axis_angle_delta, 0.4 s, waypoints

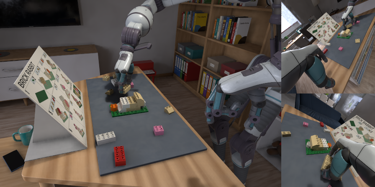R 662 -154 66, 1 1 -100, 67 74 2, 36, tips 22 19 153, 22 96 154, 9 55 79. L 510 353 179, 0 0 -100, -84 54 0, 49, tips 21 -11 153, 21 -105 155, 9 -54 93. Camera 864 662 471, -29 -84 -47, -95 32 1

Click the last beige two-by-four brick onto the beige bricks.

right position: -0.1 8.1 4.4; rotation: -0.01 0.02 1.00 26.3; gripper: 2.1; thumb: 0.3 3.1 -0.7; index: 0.4 -3.2 -0.7; middle: 0.0 0.0 0.0
left position: 0.0 0.0 -0.1; rotation: -0.77 0.63 -0.09 0.1; gripper: 4.8; thumb: 0.0 0.0 0.0; index: 0.0 0.0 0.0; middle: 0.0 0.0 0.0
